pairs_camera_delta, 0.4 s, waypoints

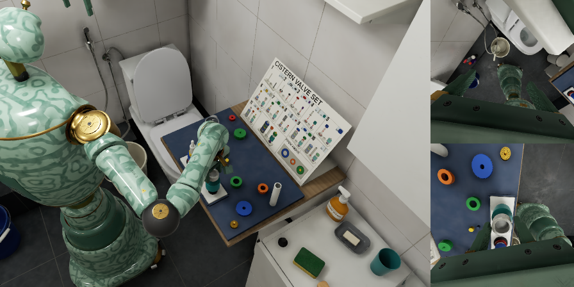R -8 104 1154, -1 62 79, -69 57 -45, 49. L -534 -529 1320, -1 61 79, 87 40 -30, 110. Base. Camera 1115, 1 -61 -79

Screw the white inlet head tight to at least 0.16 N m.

R: position x=+1 y=+0 z=+1 rotation rx=+0.3 ry=-29.6 rz=-38.2 | L: position x=+0 y=+0 z=+0 | base forward=+0 left=+0 turn_left=+0.0
